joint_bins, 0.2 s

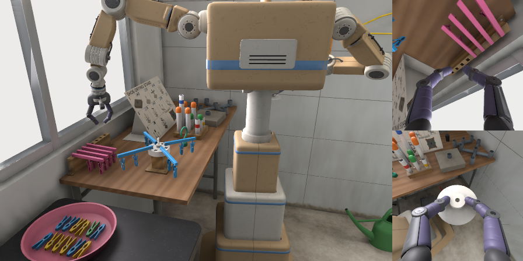R joints 25 53 -60 130 -25 -38 151, 339 -119 234, 49 58 -65, 76 -64 0, 27, tips 0 -22 146, 0 21 147. L joints 6 110 -118 97 35 5 29, -2 680 198, 24 15 -96, -53 85 0, 20, tips 0 18 146, 0 -18 146. Torso joints 679. Base. Camera -1175 173 648, 92 7 -38, 7 -100 -1

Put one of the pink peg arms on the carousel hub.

128 128 128 128 128 128 128 23 128 128 128 128 127 128 137 129 145 125 90 113 199 40 128 128 128 128 128 128 128 128 128 128
